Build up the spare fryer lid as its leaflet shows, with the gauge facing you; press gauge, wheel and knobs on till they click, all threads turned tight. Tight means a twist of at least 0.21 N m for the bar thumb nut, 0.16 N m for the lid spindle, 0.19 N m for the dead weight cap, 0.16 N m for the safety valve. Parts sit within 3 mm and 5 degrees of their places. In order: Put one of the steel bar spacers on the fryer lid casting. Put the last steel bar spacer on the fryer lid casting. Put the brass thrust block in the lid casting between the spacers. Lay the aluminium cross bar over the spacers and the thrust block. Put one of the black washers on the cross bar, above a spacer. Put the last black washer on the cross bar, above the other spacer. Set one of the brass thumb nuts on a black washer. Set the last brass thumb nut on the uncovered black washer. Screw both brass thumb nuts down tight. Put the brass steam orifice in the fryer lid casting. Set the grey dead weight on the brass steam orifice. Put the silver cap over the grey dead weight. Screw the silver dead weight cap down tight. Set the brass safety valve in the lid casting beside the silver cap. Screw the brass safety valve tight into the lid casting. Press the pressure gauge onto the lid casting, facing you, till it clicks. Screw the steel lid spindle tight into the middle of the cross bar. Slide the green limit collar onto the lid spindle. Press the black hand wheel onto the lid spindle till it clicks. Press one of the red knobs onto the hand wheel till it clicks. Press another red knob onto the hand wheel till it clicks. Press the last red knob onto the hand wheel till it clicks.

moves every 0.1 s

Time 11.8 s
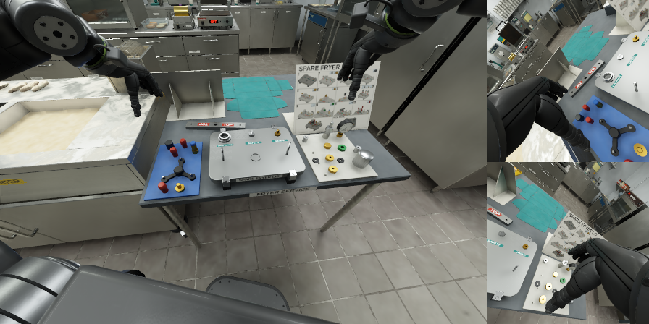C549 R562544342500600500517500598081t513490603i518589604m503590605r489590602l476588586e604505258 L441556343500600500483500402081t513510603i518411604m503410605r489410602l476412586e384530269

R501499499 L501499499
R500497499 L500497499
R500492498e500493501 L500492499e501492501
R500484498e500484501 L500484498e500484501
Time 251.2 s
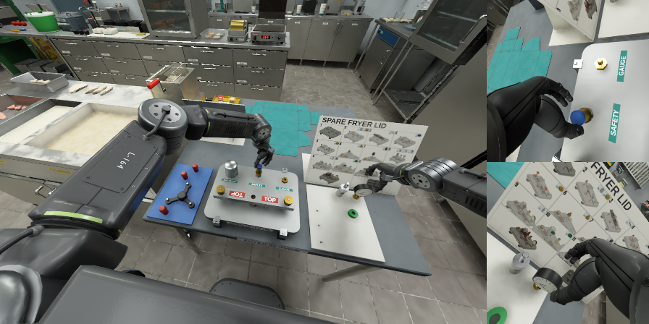C549 R623628333500600500516500599061t512503604i520576605m505576605r492533556l482533550e630558240 L521634358471593476429463440043t512492605i520436605m505437605r492466555l482467549e458556317

L506500504t502485499
L508500502t503484498
L509500499t505484498
L509499496t508484498
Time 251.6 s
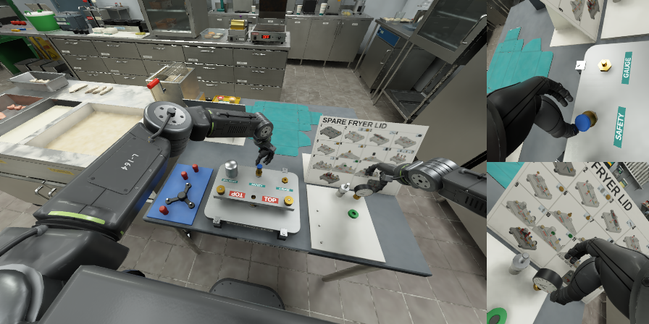C549 R623629333500600500516500599061t512503604i520576605m505576605r492533556l482533550e630558239 L523634359471593476429463440035t506484604i520436605m505437605r492466555l482467549e461557316

L508499493t511489499
L506499491t511496500
L503499491t507503501
L499499492t500508502
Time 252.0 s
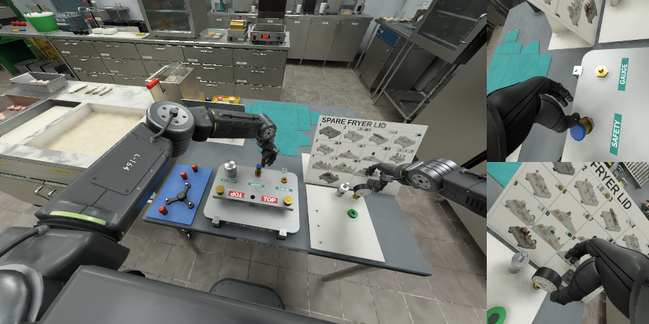C549 R622629333500600500516500599061t512503604i520576605m505576605r492533556l482533550e629558239 L525634357471593476429463440024t517474603i520436605m505437605r492466555l482467549e461557316

L497500493t496510502
L496500493t495509501
L494500493t495512501
L492500494t495513501
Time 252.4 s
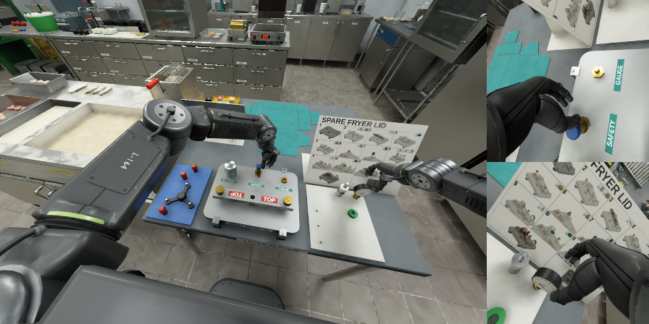C549 R622629333500600500516500599061t512503604i520576605m505576605r492533556l482533550e629558239 L525634355471593476429463440027t516476603i520436605m505437605r492466555l482467549e460556316

L490500496t494514501
L489500499t493514501
L489500502t492512500
L491499503
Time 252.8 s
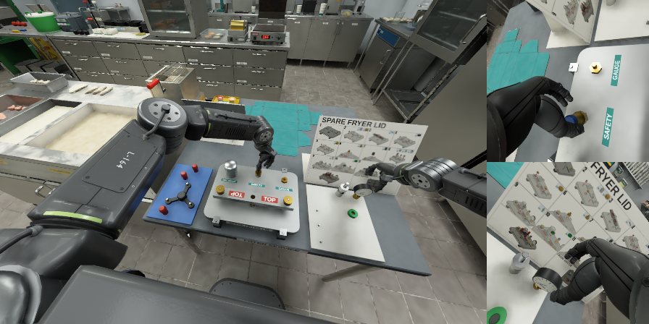C549 R622628333500600500516500599061t512503604i520576605m505576605r492533556l482533550e629558240 L522634355471593476429463440043t512492605i520436605m505437605r492466555l482467549e458555317

L494499504t496500500
L496499504t501494500
L497499505t504492500
L498499506t504493500
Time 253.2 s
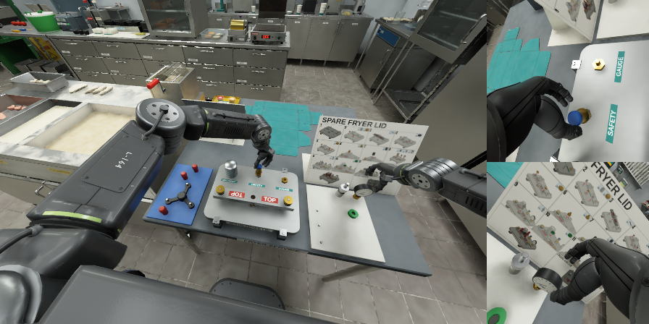C549 R622629333500600500516500599061t512503604i520576605m505576605r492533556l482533550e629558240 L521634356471593476429463440042t510491604i520436605m505437605r492466555l482467549e457556317

L501500506t503492500
L504500505t502491500
L506500504t502489499
L507499502t502487499
